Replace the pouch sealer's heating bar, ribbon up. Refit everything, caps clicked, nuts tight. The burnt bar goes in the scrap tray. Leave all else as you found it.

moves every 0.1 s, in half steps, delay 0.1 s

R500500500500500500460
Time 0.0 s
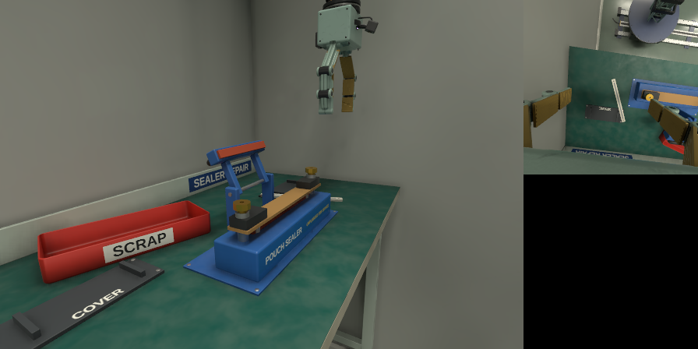C513 R552499443500600500447500415176e590327373

R495502495500510500460
R490506487500524500460
R483512476500542500460
R475514467500562500460
R471516462500572500460
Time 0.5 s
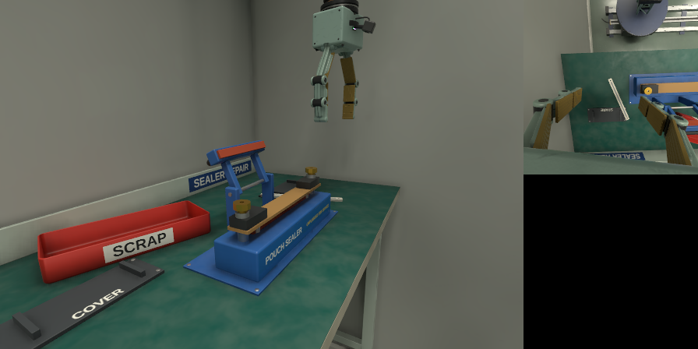C513 R549501439500600500428500430132e589327372

R468518460500576500460
R471520462500576500460
R471520462498576502460
R470520460498574502473
R470522460498574502500
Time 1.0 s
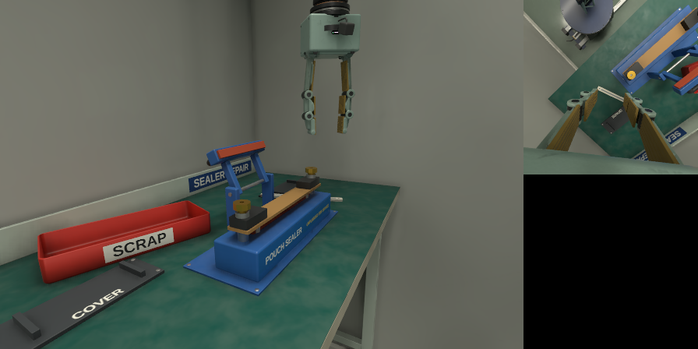C513 R541506429500600500400500494059e583328369

R471524462500572500500
R473526463500572500500
R471530462498572502500
R471534464498572502500
R473542467498566502500
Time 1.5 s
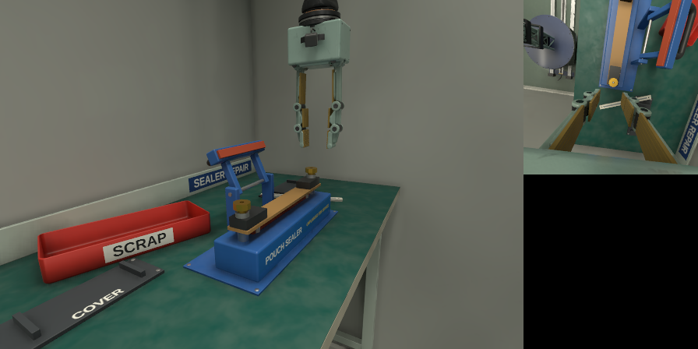C513 R533513419500600500418500558054e575330367

R478552473500552502500
R487554482500534502500
R495544491
R498528498
R500510500
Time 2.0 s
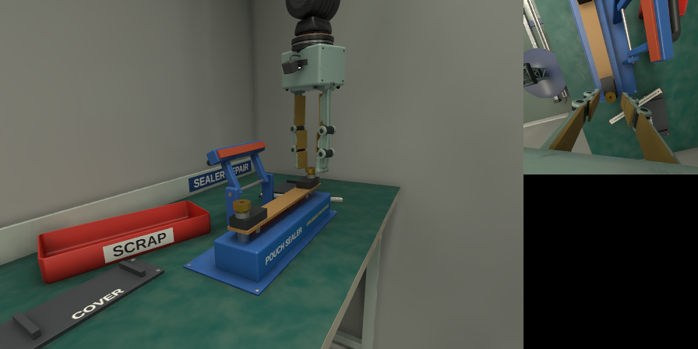C513 R529526413500600500442500582054e566337371

R500502500500500500500
hold
hold
hold
R500502500
R500504500
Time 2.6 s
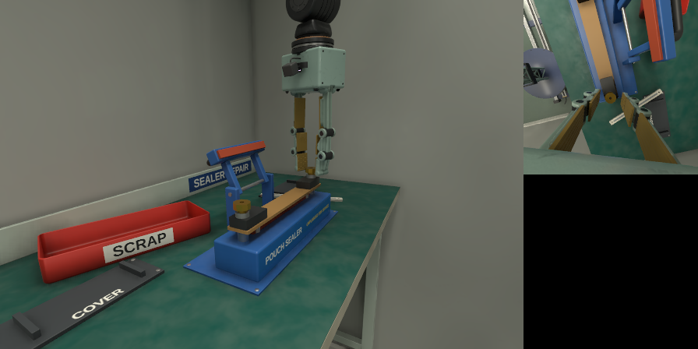C513 R529526413500600500442500582054e566337371

R500504500
hold
R500500500500500500460
R500500500500500500460
R500500500500500500460
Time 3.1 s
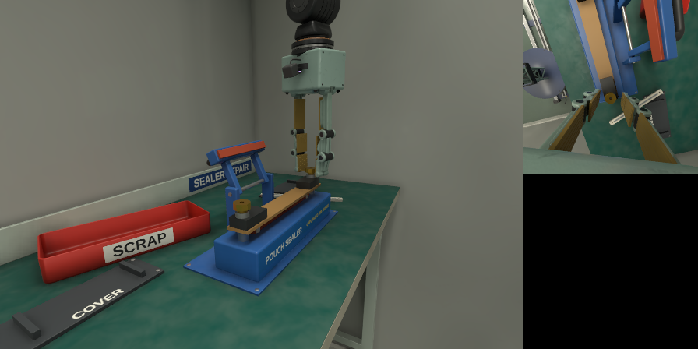C513 R529527413500600500442500582050e565338372

R500500500500500500460
R500500500500500500470
R500500500
R500500500500494500500
R500500500500466500500
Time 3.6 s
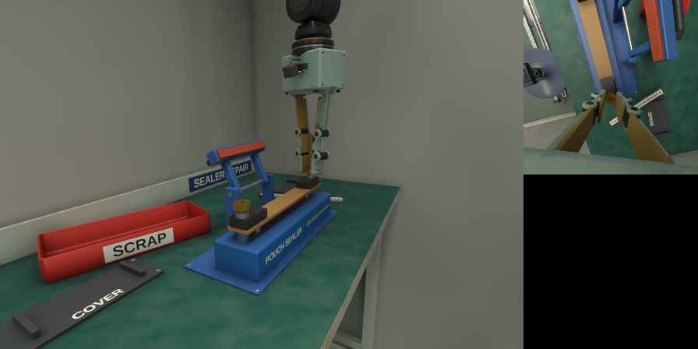C513 R529527413500600500442500582024e565338372

R500500500500434500500
R500500500500420500500
R500500500500418500500
R500500500500418500500
R500500500500416500500
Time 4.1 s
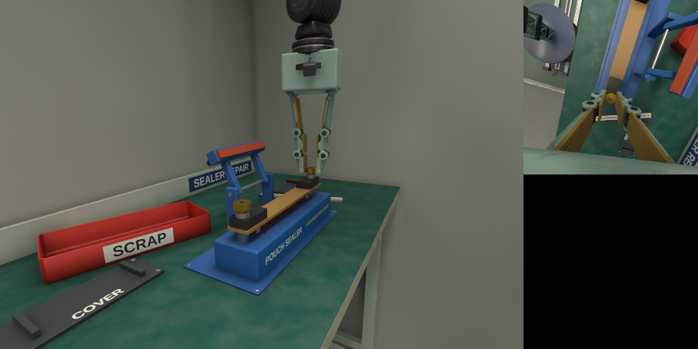C513 R529527413500600500405500532024e565338372

R500500500500416500500
R500500500500418500500
R500500500500418500500
R500500500500418498500
R500500500500418498500
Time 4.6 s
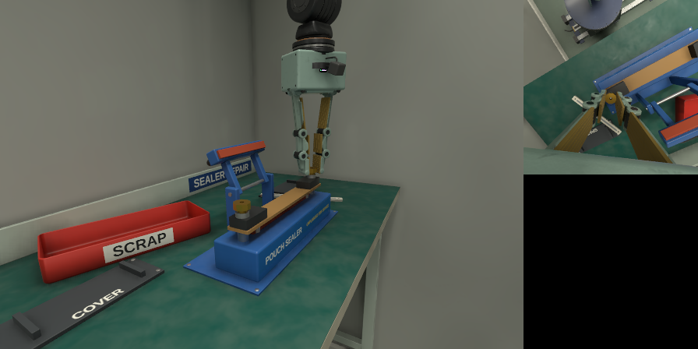C513 R530527413500600500410500457024e566338372

R500500500500418500500
R500500500500416500500
R500500500500416498500
R500500500500418498500
R500500500500418500500
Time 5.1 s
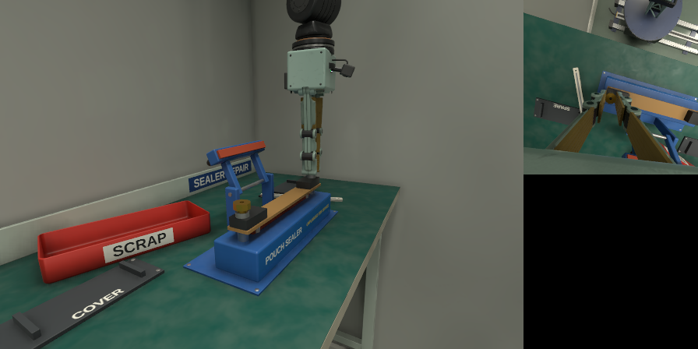C513 R530527413500600500466500406024e566338372

R500500500500418500500
R500500500500418500500
R500500500500418500500
R500500500500418500500
R500500500500418500500
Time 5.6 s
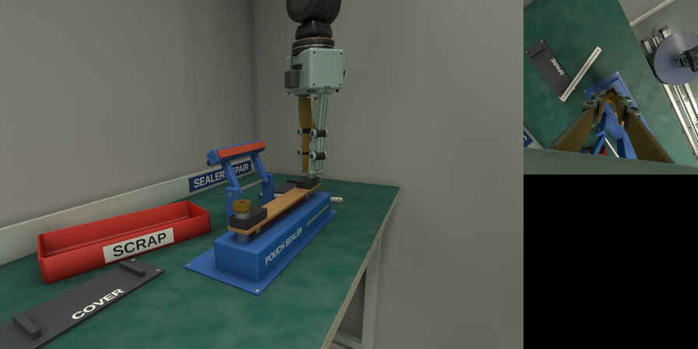C513 R530527413500600500541500409024e565338372

R500500500500418500500
R500500500500416500500
R500500500500418500500
R500500500500418500500
R500500500500418500500
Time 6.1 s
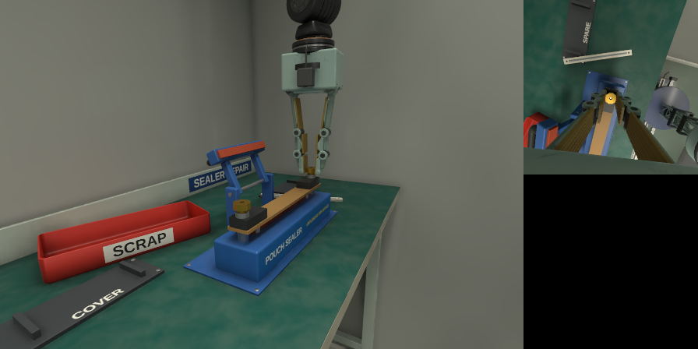C513 R529527413500600500593500463024e566338372

R500500500500416500500
R500500500500416500500
R500500500500418500500
R500500500500426500500
R500500500500456500500
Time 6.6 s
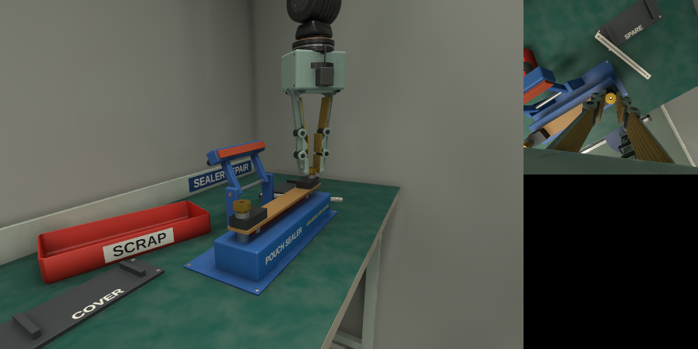C513 R529527413500600500592500538024e566338372

R500500500500484500500
hold
hold
R500500500500502500511
hold
R500500500500500500500
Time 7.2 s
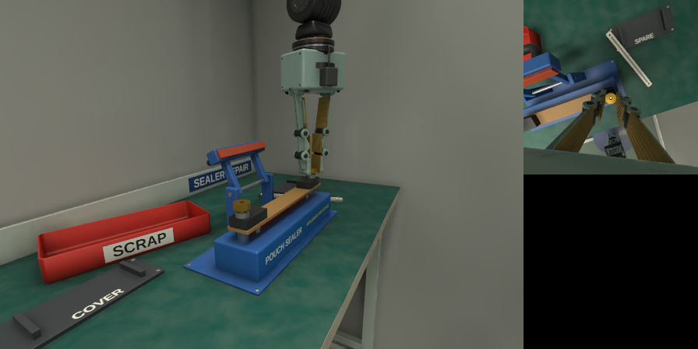C513 R529527413500600500587500550024e566338372

hold
hold
hold
R500500500500508500500
R500500500500538500500
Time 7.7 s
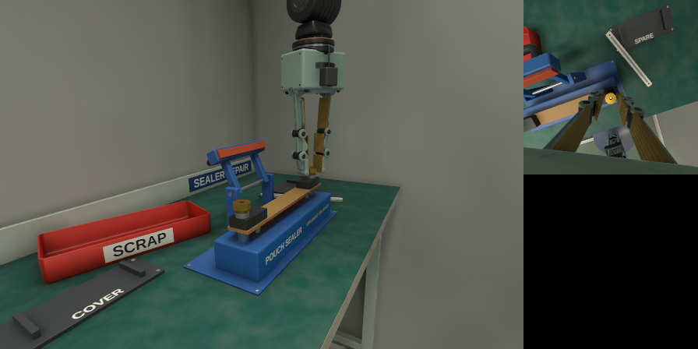C513 R529527413500600500587500549036e566338372

R500500500500566500500
R500500500500580500500
R500500500500582500500
R500500500500582500500
R500500500500582500500
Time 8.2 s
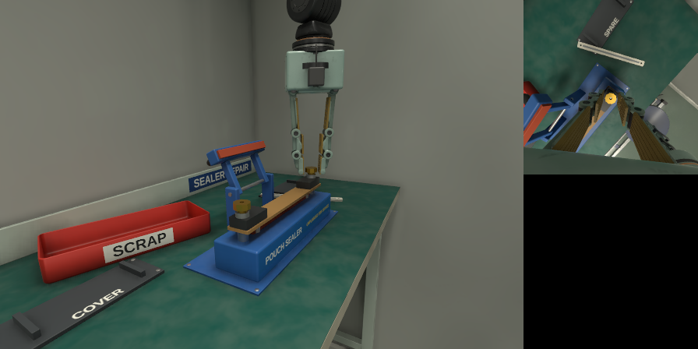C513 R529527413500600500599500488036e566338372

R500500500500582500500
R500500500500580500500
R500500500500580500500
R500500500500582500500
R500500500500582500500
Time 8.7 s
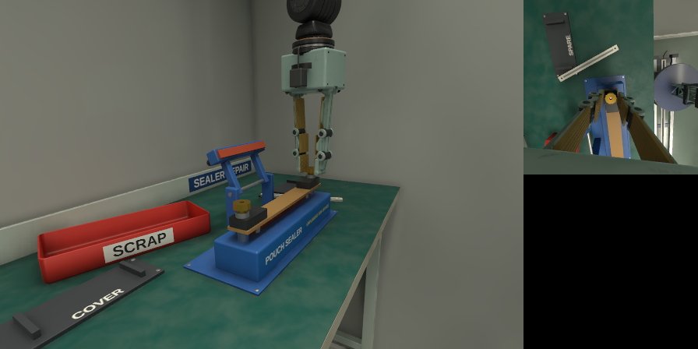C513 R529527413500600500564500423036e566338372

R500500500500582500500
R500500500500582500500
R500500500500580500500
R500500500500580500500
R500500500500582500500
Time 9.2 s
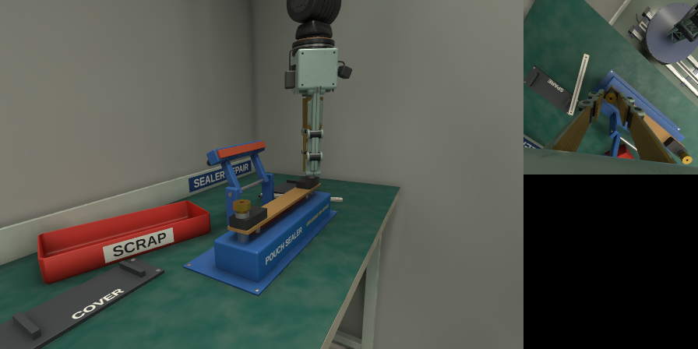C513 R530527413500600500493500400036e566338372

R500500500500582500500
R500500500500582500500
R500500500500582500500
R500500500500580500500
R500500500500580500500
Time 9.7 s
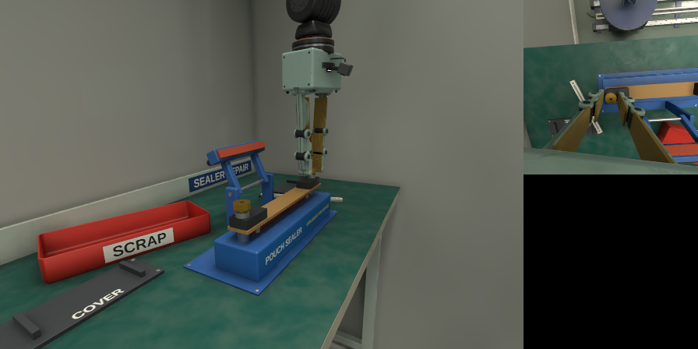C513 R530527413500600500425500434036e566338372

R500500500500582500500
R500500500500582500500
R500500500500580500500
R500500500500580500500
R500500500500582500500
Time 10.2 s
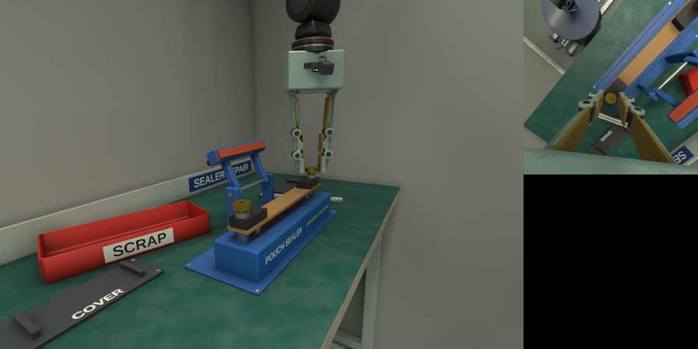C513 R530527413500600500400500503036e565338372

R500500500500582500500
R500500500500582502500
R500500500500582502500
R500500500500582500500
R500500500500582500500
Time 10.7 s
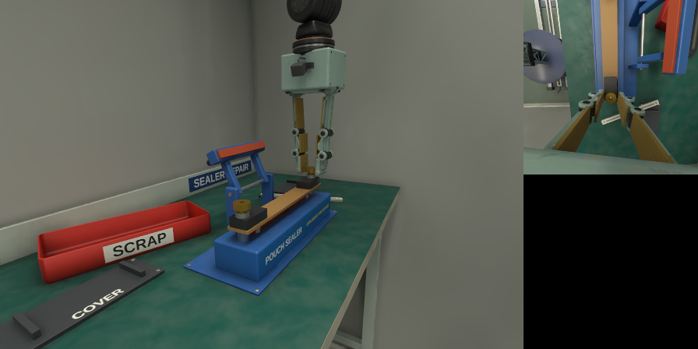C513 R530527413500600500430500572036e566338372

R500500498500580500500
R500500500500580500500
R498502500500582500500
R500500500500582500500
R500500500500574500500
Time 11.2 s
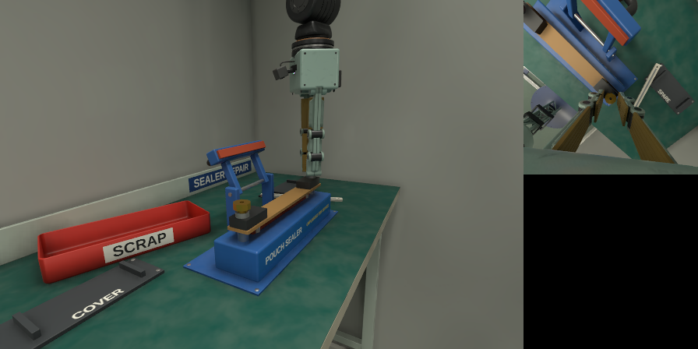C513 R529527413500600500499500600036e565338372

R500500500500544500500
hold
hold
hold
R500500500500500500464
hold
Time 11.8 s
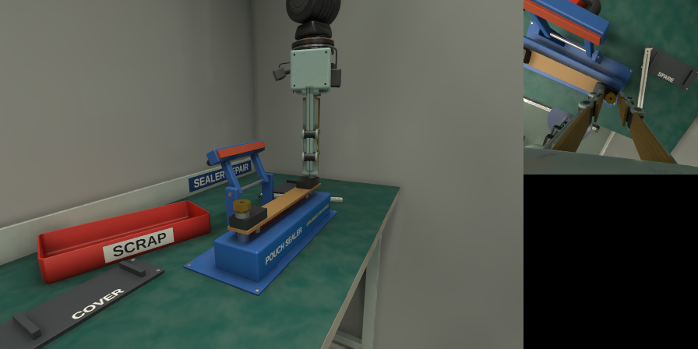C513 R529527413500600500526500597036e565338372

hold
hold
hold
hold
hold
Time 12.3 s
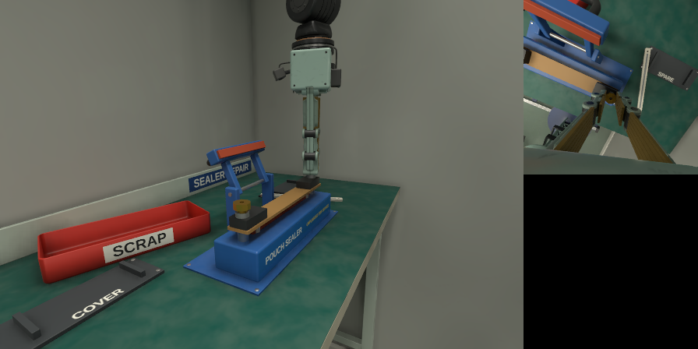C513 R529527413500600500526500597024e565338372

R500500500500478500500
R500500500500444500500
R500500500500422500500
R500500500500416500500
R500500500500416500500
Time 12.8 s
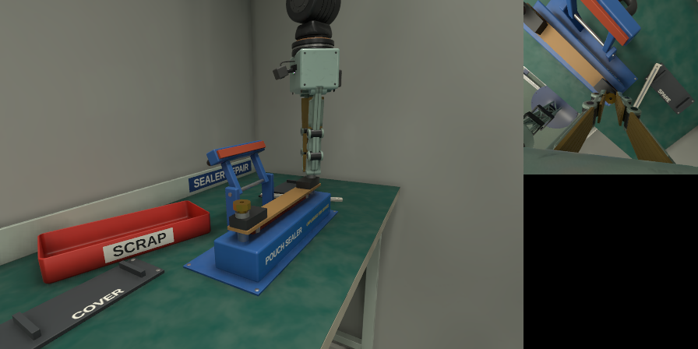C513 R529527413500600500484500599024e565338372

R500500500500418500500
R500500500500418500500
R500500500500416500500
R500500500500416500500
R500500500500416500500
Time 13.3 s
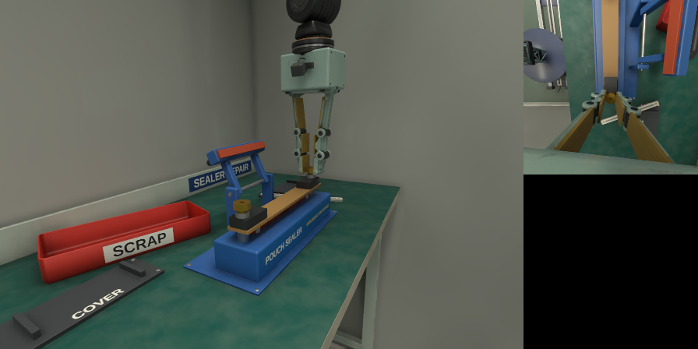C513 R529527413500600500419500559024e566338372

R500500500500418500500
R500500500500416500500
R500500500500416500500
R500500500500418500500
R500500500500418500500
